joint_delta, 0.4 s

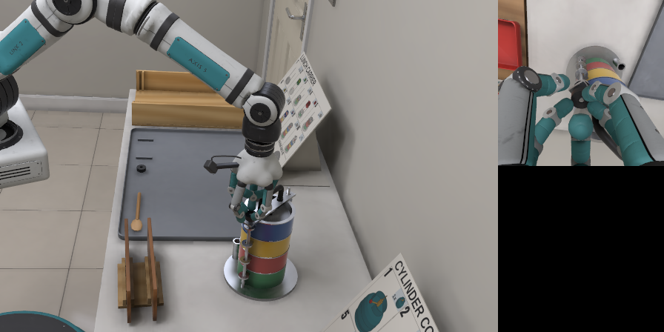R joints 43 37 81 0 62 -66, 511 -424 236, 0 0 -100, 92 38 0, 32, tips 0 -35 146, 15 -5 147, 10 13 147, 12 -17 93, -15 -8 147. Torso joints 697. Base. Camera -69 -1286 997, 46 71 -53, 87 -49 9

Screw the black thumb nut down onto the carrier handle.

R499497499497504220501t500500500i501501500m500501499r500500500l499503499 B500500500
